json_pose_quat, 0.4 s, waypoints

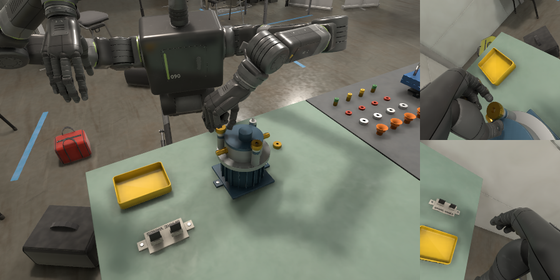R 436 -250 1129, 0 0 -100, 100 0 0, 96, tips 15 -12 123, 21 106 124, 4 106 125, -13 107 122, -28 104 102. L 481 52 980, 0 0 -100, -1 100 0, 20, tips 15 -22 124, 15 -71 125, 7 -43 72, -10 -40 62, -22 -39 58. Base. Camera 1037 -51 1417, -76 10 -65, 17 98 -5
{"right": {"position": [0.436, -0.250, 1.129], "rotation": [0.001, -0.707, -0.707, 0.001], "gripper": 0.096, "thumb": [0.015, -0.012, 0.123], "index": [0.021, 0.106, 0.124], "middle": [0.004, 0.106, 0.125], "ring": [-0.013, 0.107, 0.122], "little": [-0.028, 0.104, 0.102]}, "left": {"position": [0.481, 0.052, 0.980], "rotation": [0.002, 0.007, -1.000, 0.002], "gripper": 0.020, "thumb": [0.015, -0.022, 0.124], "index": [0.015, -0.071, 0.125], "middle": [0.007, -0.043, 0.072], "ring": [-0.010, -0.040, 0.062], "little": [-0.022, -0.039, 0.058]}, "base": [0.000, 0.000, 0.000]}

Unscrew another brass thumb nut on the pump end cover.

{"right": {"position": [0.435, -0.250, 1.129], "rotation": [0.000, -0.707, -0.707, 0.001]}, "left": {"position": [0.480, 0.052, 0.979], "rotation": [0.002, 0.011, -1.000, 0.001], "gripper": 0.012, "thumb": [0.015, -0.030, 0.124], "index": [0.015, -0.065, 0.125], "middle": [0.006, -0.044, 0.074], "ring": [-0.010, -0.040, 0.067], "little": [-0.021, -0.039, 0.060]}}
